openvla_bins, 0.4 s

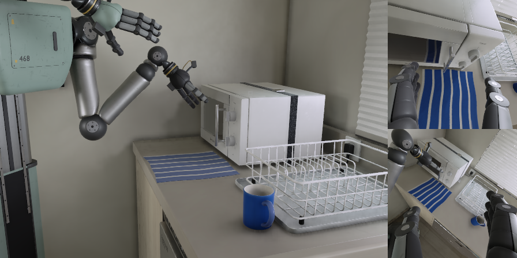R -160 -242 1017, 63 43 65, 77 -22 -60, 126, tips 0 -75 145, 23 74 147, 0 74 147, -23 74 147. L 24 -112 1424, 69 70 16, 21 2 -98, 126, tips 0 76 145, 23 -73 147, 0 -74 147, -23 -74 147. Camera 466, 1 -97 -23

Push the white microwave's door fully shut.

132 128 130 128 128 128 255 128 128 128 128 128 128 128 128 128 128 128 128 130 128 129 128 128 128 255 128 128 128 128 128 128 128 128 128 128 128 128
